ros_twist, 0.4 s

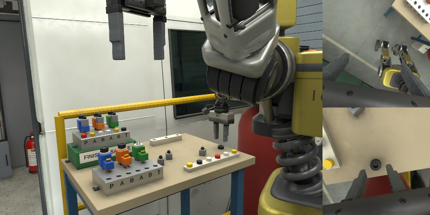R 321 -443 52, 0 0 -100, 93 -37 0, 42. L 225 257 412, 0 0 -100, 0 -100 0, 110. Base. Camera -66 637 391, 54 -82 -17, -84 -55 -2

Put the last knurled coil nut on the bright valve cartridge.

right_twist: {linear: {x: -0.003, y: 0.001, z: -0.080}, angular: {x: 0.00, y: 0.00, z: 0.00}}
right_gripper: {position: 0.042}
left_twist: {linear: {x: 0.000, y: 0.000, z: 0.000}, angular: {x: 0.00, y: 0.00, z: 0.00}}
left_gripper: {position: 0.110}
cmd_vel: {linear: {x: 0.000, y: 0.000}, angular: {z: 0.000}}
